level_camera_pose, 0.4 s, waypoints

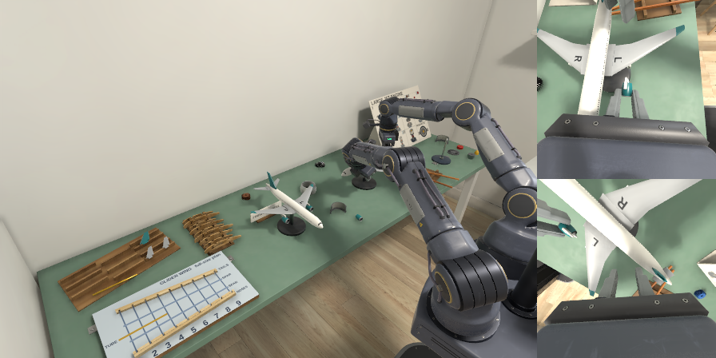R 495 710 1308, 6 100 0, 11 -1 99, 32. L 396 754 1210, 41 80 45, 60 14 -79, 18. Base. Camera 848, -1 53 85, 100 1 0
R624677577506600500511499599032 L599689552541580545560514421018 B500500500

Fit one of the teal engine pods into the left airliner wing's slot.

R625681575494599485563515576032 L599688553541580545560514421012
